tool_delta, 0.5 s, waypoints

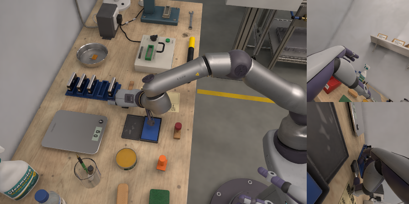R -115 841 637, -9 73 67, -99 -11 -2, 20, tips 17 22 116, 26 82 114, 6 36 99, -11 30 88. L 220 529 164, -77 20 60, 62 40 67, 106, tips 17 12 136, 28 -115 137, 6 -116 138, -18 -116 134. Camera 847, 0 80 59, 100 0 0

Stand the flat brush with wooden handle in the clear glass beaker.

R508499508500501501500t501500500i500499501m500500499r500500500 L500500500m500500500
